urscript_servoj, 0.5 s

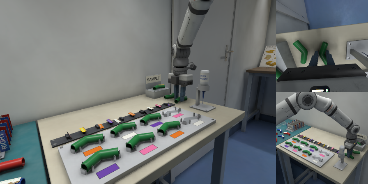R joints 19 58 74 0 48 58, 685 -218 16, 0 0 -100, -98 -21 -1, 25. Torso joints 510. Camera 113 238 235, 89 -37 -25, -39 -92 -4
servoj([0.3370, 1.0179, 1.2840, 0.0071, 0.8363, 1.0204])
rq_move(197)
set_torso([0.510])

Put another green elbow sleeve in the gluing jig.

servoj([0.3303, 0.9292, 1.3834, 0.0071, 0.8257, 1.0270])
rq_move(206)
